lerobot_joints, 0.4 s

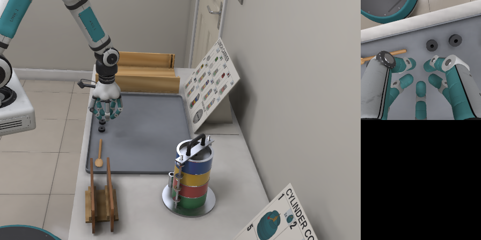R joints -6 24 129 0 28 7, 457 44 100, 0 0 -100, 100 -1 0, 30, tips 0 -27 145, 20 -7 144, 12 17 144, -12 17 144, -20 -6 144. Torso joints 697. Base. Camera -69 -1286 997, 46 71 -53, 87 -49 9
{"j1.pos": -6.4, "j2.pos": 23.6, "j3.pos": 128.8, "j4.pos": -0.4, "j5.pos": 27.7, "j6.pos": 7.1, "grip.pos": 19, "thumb_x.pos": 0.0, "thumb_y.pos": -26.7, "thumb_z.pos": 144.8, "index_x.pos": 20.2, "index_y.pos": -6.7, "index_z.pos": 144.3, "middle_x.pos": 12.5, "middle_y.pos": 17.2, "middle_z.pos": 144.1, "ring_x.pos": -12.4, "ring_y.pos": 17.4, "ring_z.pos": 144.1, "little_x.pos": -20.3, "little_y.pos": -6.5, "little_z.pos": 143.9, "t1.pos": 697.1, "forward.pos": 0.0, "left.pos": 0.0, "turn_left.pos": 0.0}

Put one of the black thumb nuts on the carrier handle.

{"j1.pos": -11.0, "j2.pos": 30.5, "j3.pos": 128.5, "j4.pos": -0.5, "j5.pos": 21.2, "j6.pos": 6.3, "grip.pos": 25, "thumb_x.pos": 0.0, "thumb_y.pos": -27.7, "thumb_z.pos": 146.8, "index_x.pos": 26.7, "index_y.pos": -8.5, "index_z.pos": 146.6, "middle_x.pos": 16.1, "middle_y.pos": 22.3, "middle_z.pos": 146.4, "ring_x.pos": -16.2, "ring_y.pos": 22.3, "ring_z.pos": 146.3, "little_x.pos": -26.7, "little_y.pos": -8.3, "little_z.pos": 146.2, "t1.pos": 697.2, "forward.pos": 0.0, "left.pos": 0.0, "turn_left.pos": 0.0}
